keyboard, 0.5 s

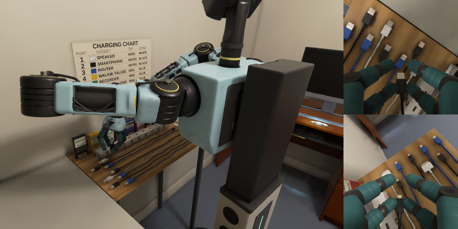R 20 458 998, 49 75 45, 33 31 -89, 13, tips 19 -14 131, 19 14 131, -19 10 129, -19 -13 130. L -218 476 703, -18 98 -12, -97 -16 17, 17, tips 19 17 131, 19 -16 131, -19 -12 130, -19 15 131. Base. Camera 579, 2 42 91, 100 -5 0

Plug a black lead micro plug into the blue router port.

R> d37 f29 w24 q12 l17 L> d2 f20 s7 k8 e12
